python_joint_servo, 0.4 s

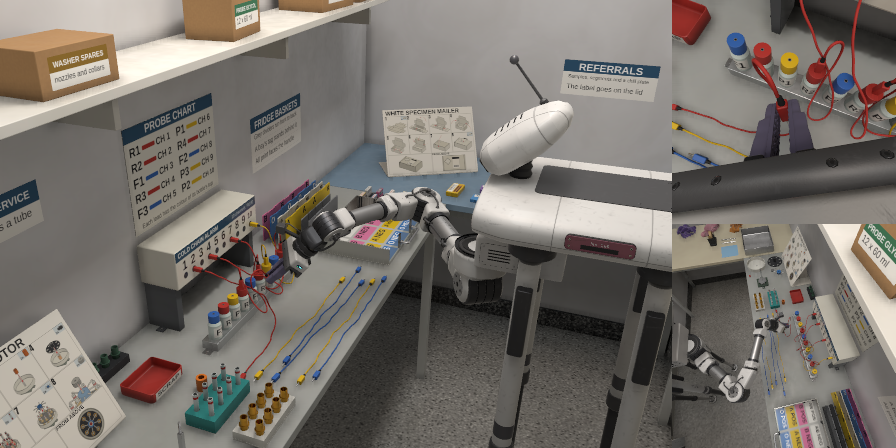R joints 57 99 -79 122 -112 66 37, 787 86 1019, 67 22 -71, 50 -84 21, 11. Torso joints 598. Base. Camera 18 1495 1934, 34 -84 -43, -93 -38 0
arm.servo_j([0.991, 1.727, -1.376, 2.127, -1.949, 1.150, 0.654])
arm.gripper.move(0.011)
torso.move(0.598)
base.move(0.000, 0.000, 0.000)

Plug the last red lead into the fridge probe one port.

arm.servo_j([0.714, 1.610, -1.447, 2.105, -2.497, 1.249, 1.260])
arm.gripper.move(0.000)
